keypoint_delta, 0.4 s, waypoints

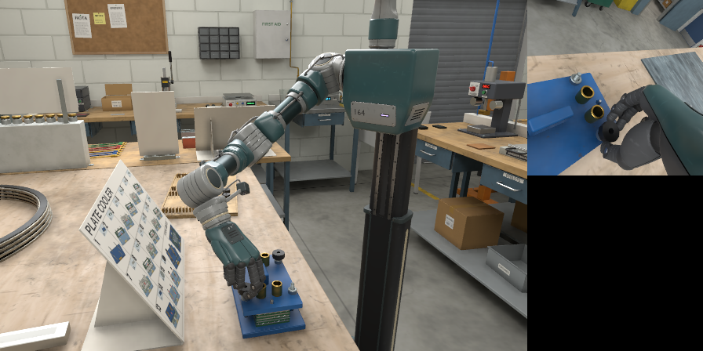R -43 457 646, 0 100 -1, 72 0 -69, 25, tips 15 28 125, 24 70 125, 6 65 125, -9 40 66, -21 39 59. Base. Camera 545, 0 32 95, 100 0 0

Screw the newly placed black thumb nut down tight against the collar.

R500499503530500496470500507t501517495i499491498m500492496r500500495l501500497 B500500500
